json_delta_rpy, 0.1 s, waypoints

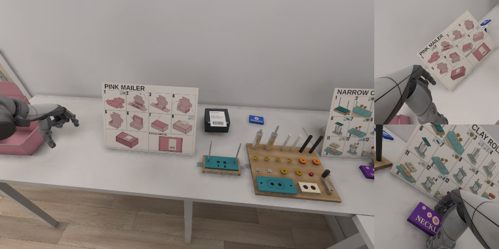R 638 -720 22, 0 0 -100, 100 -4 0, 71, tips 12 7 134, 25 95 135, 6 95 136, -11 95 132. L 505 480 216, 3 0 -100, -99 14 -3, 58, tips 10 0 134, 16 -102 135, 7 -47 80, -11 -44 71. Base. Camera 138 10 644, 73 10 -67, 13 -99 0

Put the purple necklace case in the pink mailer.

{"right": {"position": {"x": -0.9, "y": -0.3, "z": -7.2}, "rotation": {"roll": -0.4, "pitch": -0.2, "yaw": -0.1}, "grip": 0.69, "thumb": {"thumb_x": 0.3, "thumb_y": 0.0, "thumb_z": 0.0}, "middle": {"middle_x": 0.0, "middle_y": -0.4, "middle_z": 0.0}, "ring": {"ring_x": 0.0, "ring_y": -0.2, "ring_z": 0.0}}, "left": {"position": {"x": -0.6, "y": 0.2, "z": 0.1}, "thumb": {"thumb_x": -0.1, "thumb_y": 0.7, "thumb_z": -0.2}, "index": {"index_x": 0.1, "index_y": 0.0, "index_z": 0.0}, "middle": {"middle_x": 0.0, "middle_y": -0.1, "middle_z": -1.4}, "ring": {"ring_x": 0.0, "ring_y": 0.0, "ring_z": -0.8}}, "base": {"forward": -0.1, "left": -0.5, "turn_left": 0.0}}
